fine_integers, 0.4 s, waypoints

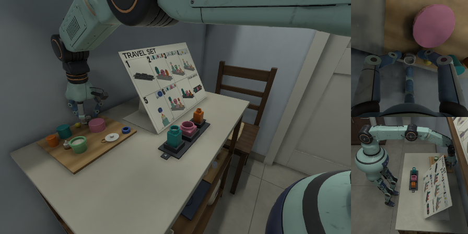R 727 115 833, 15 2 -99, -4 100 2, 40, tips 0 -28 147, 25 14 147, -24 14 147. Base. Camera 115 239 1144, 62 -60 -50, -70 -72 1
72734,11465,83276,-536,29853,300,4023,0,-2822,14697,2465,1374,14671,-2427,1377,14651,0,0,0

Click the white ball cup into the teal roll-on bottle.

72737,11465,83277,-536,29837,301,2989,0,-2222,14697,1965,1174,14671,-2028,1177,14651,1,0,0
